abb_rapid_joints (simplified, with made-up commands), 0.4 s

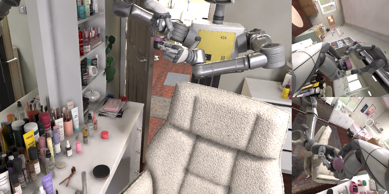R joints 101 85 -63 103 122 -76 -5, 561 -294 664, 0 0 -100, 61 79 0, 60, tips 12 12 134, 26 88 135, 7 89 136, -11 43 68. L joints 92 20 -91 97 -29 -57 -132, 562 -291 624, 9 -93 34, -100 -8 6, 23, tips 14 -25 133, 17 -79 135, 7 -49 68, -11 -47 60. Torso joints 825. Camera 1656 -189 921, -88 -12 -45, -16 98 6
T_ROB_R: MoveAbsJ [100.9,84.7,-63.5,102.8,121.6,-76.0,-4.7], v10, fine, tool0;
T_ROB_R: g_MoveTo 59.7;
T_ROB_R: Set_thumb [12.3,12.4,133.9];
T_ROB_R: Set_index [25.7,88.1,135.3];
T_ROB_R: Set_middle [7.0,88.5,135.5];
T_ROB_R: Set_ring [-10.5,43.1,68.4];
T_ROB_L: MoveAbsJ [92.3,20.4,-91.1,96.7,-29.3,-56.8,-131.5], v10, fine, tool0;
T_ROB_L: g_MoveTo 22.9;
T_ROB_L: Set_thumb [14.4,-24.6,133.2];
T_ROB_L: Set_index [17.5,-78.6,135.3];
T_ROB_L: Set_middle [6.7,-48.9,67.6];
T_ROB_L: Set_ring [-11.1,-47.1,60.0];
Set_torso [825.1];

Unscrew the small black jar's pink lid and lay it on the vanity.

T_ROB_R: MoveAbsJ [101.8,86.3,-65.0,107.8,115.2,-73.6,8.1], v50, fine, tool0;
T_ROB_R: g_MoveTo 58.9;
T_ROB_R: Set_thumb [12.2,12.6,134.0];
T_ROB_R: Set_index [25.7,88.5,135.3];
T_ROB_R: Set_middle [7.0,89.4,135.6];
T_ROB_R: Set_ring [-10.6,43.6,71.5];
T_ROB_L: MoveAbsJ [92.4,20.4,-91.1,96.8,-29.3,-56.9,-131.5], v10, fine, tool0;
T_ROB_L: g_MoveTo 7.9;
T_ROB_L: Set_thumb [17.4,-64.7,117.2];
T_ROB_L: Set_index [23.1,-32.5,116.2];
T_ROB_L: Set_middle [6.8,-48.2,68.1];
